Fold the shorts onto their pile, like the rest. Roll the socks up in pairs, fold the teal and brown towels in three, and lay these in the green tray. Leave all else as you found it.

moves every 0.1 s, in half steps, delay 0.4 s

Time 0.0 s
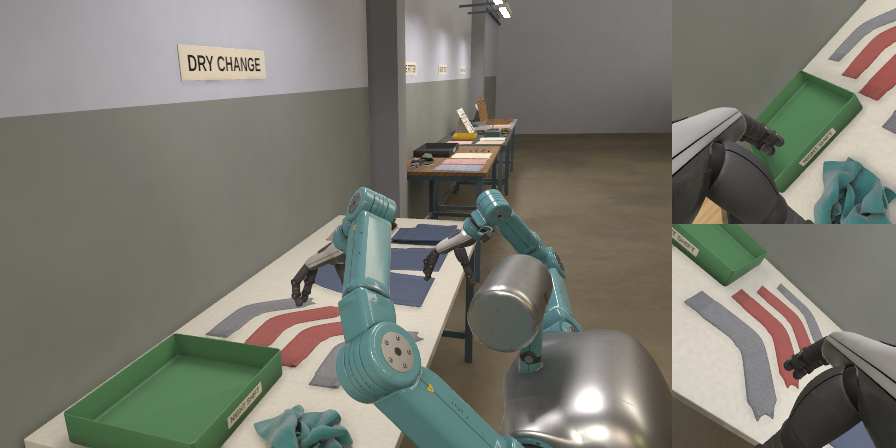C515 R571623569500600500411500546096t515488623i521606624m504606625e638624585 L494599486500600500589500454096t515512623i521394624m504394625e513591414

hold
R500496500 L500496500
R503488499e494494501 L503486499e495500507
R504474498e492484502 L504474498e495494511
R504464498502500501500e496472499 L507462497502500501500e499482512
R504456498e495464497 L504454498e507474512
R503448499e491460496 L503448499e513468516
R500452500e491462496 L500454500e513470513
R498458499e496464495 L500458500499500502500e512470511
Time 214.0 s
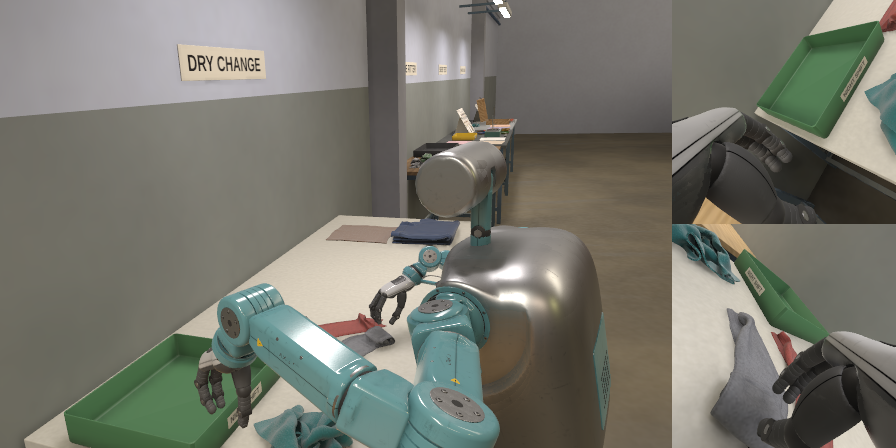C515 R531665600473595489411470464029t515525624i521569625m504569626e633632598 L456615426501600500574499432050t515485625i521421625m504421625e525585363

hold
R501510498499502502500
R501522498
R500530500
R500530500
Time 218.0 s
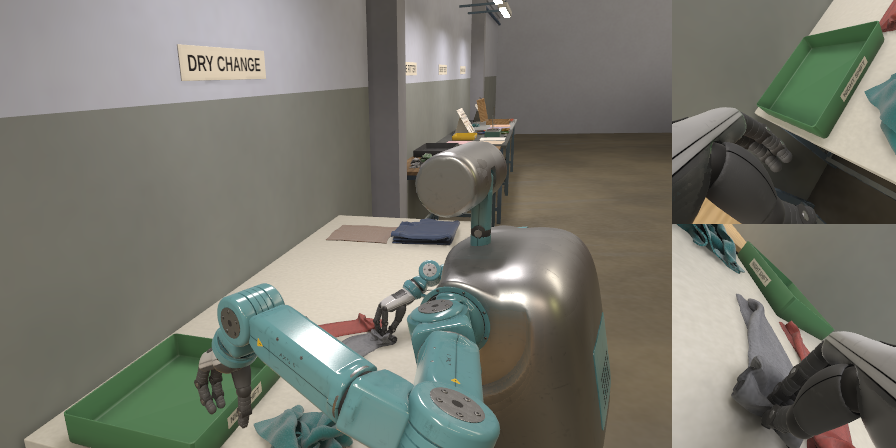C515 R530675600470595489412468465001t515535626i520551626m505551626e632637594 L456615425501600500574499432050t515485625i521421625m504421625e525585363

R489482495510492475500
R489482495513492475500
R487482494514490473500
R484484491515490471500
R482486490516490472500
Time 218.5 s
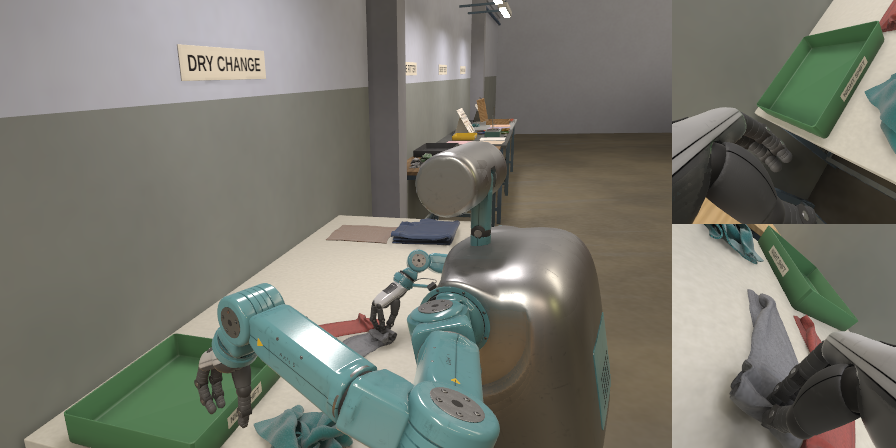C515 R529671599491599495410489459001t515535626i520551626m505551626e625632601 L456615426501600500574499432050t515485625i521421625m504421625e525585363

R482488490516490472500
R482490490518490471500
R481494489518490471500
R479498488518490471500
R479500488519490472500
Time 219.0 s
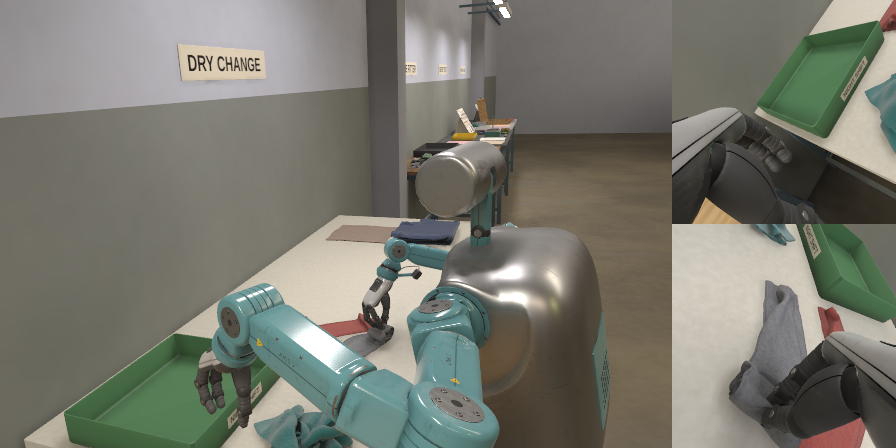C515 R527667598513599507414515452001t515535626i520550626m505550626e609631606 L456615426501600500574499432050t515485625i521421625m504421625e525585363

R481502489519488472500e429486495
R482502488521488473500e433476495
R479502488520490475500e434472494
R477504487519492476500e435472489
R476508486519492476500e435474485
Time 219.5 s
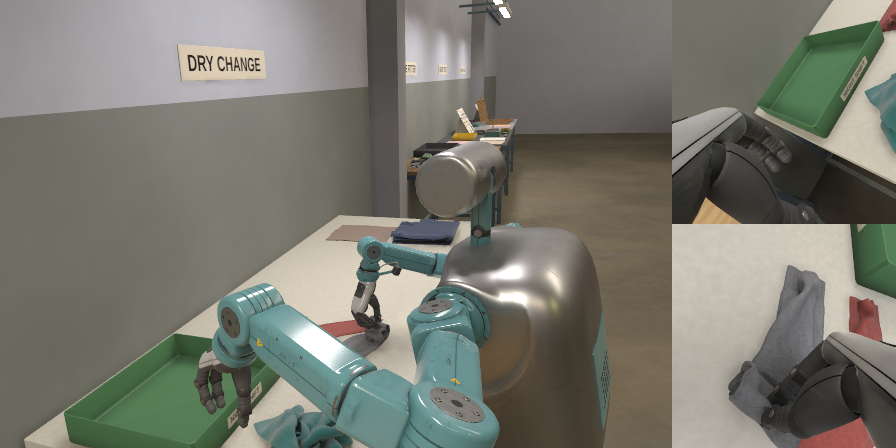C515 R522666595539588527428548449001t516534626i520550626m505550625e588631606 L456615426501600500574499432050t515485625i521421625m504421625e525585363

R474514485519490476500e436476480
R472520484516490480500e439480475
R476524486513492485500e449486475
R482524488512496489500e463492477
R487524491507496493500e475496483
